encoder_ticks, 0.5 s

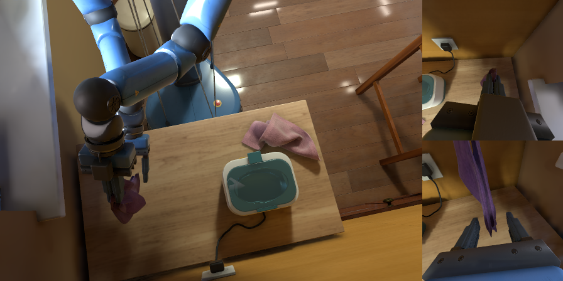R joints -10 -12 116 -28 -47 -154, 544 -210 300, 86 -19 -47, -18 -98 8, 59. L joints -45 43 89 -20 -93 22, 605 -202 510, 66 -18 -73, -26 -97 0, 6. Torso joints 833. Base. Camera 678 -6 1151, -23 4 -97, 20 98 0
1932,1906,3370,1731,1513,292,59,1536,2537,3063,1820,991,2295,6,833,0,0,2048

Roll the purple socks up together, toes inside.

1948,1934,3323,1740,1537,284,59,1536,2536,3064,1821,991,2293,3,833,0,0,2048
